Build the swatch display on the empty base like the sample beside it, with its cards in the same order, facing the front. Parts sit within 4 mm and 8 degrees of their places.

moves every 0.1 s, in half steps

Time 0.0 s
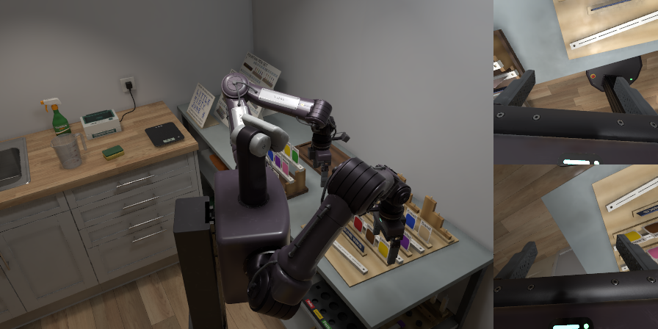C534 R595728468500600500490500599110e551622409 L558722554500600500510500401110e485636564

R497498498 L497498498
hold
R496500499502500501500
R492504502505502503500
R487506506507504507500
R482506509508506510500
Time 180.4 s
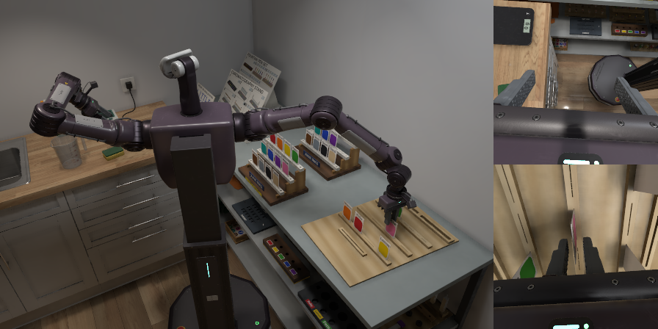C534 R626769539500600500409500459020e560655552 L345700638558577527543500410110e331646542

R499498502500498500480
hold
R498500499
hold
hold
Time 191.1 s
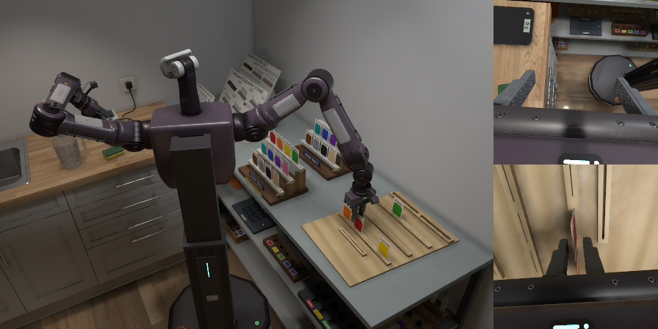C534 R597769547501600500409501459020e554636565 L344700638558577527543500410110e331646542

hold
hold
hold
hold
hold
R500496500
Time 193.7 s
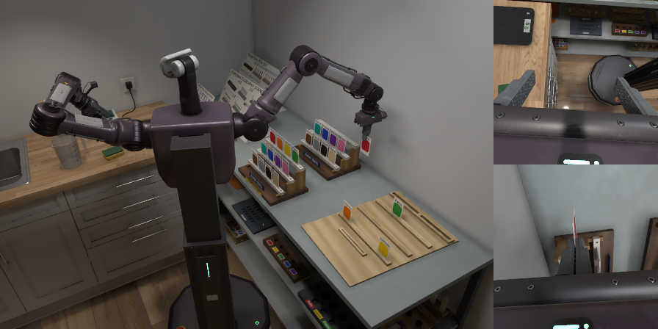C534 R618729632497600498410497456000e547628603 L344700638558577527543500410110e331646542

R481490600500498500500
R477488600
R471488601
R466488598502500501500
R462486597502498501500
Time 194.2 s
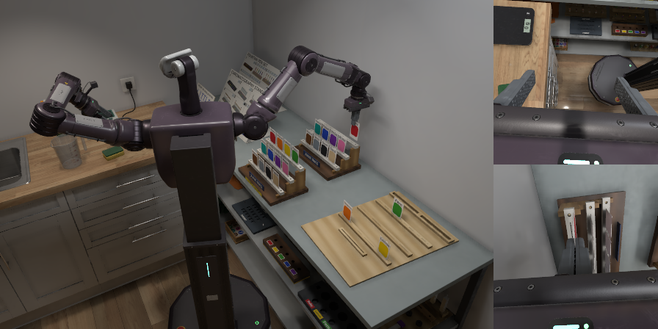C534 R611727661497600498411496455000e547633614 L344700638558577527543500410110e331646542

R459486595
R455486593499498502500
R454486592
R452486593
R455486593
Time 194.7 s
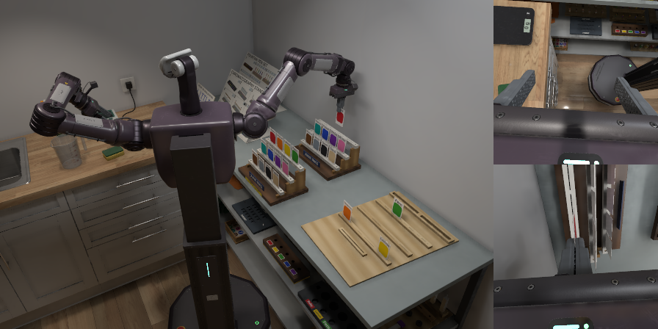C534 R599723688496600497411495454000e543639627 L344700638558577527543500410110e331646541

R455490593502498501500
R456500588
R465520568
R478538543
R491544521
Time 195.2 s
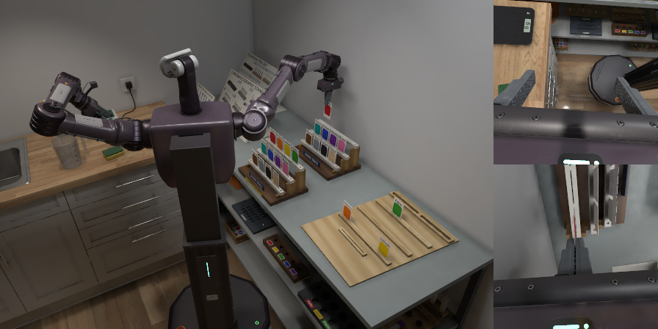C534 R588727709496600497412495453000e539650639 L344700638558577527543500410110e331646541

R497540505
R499522497
R499506497
hold
hold
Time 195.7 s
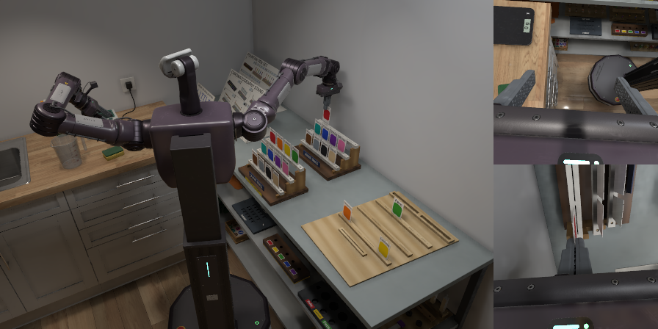C534 R588733710495600497412495453000e540653641 L344700638558577527543500410110e331646541

R499498497499500502500
hold
R499500494
R497502493
R496504495
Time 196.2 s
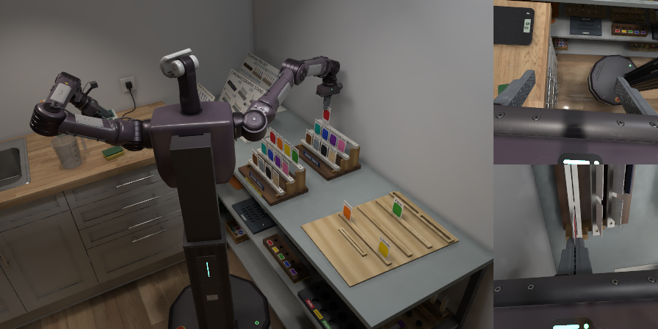C534 R588733710495600497412494453000e540653641 L344700638558577527543500410110e331646541

R498506496
R498506496
R499508497
R499508497
R498508496
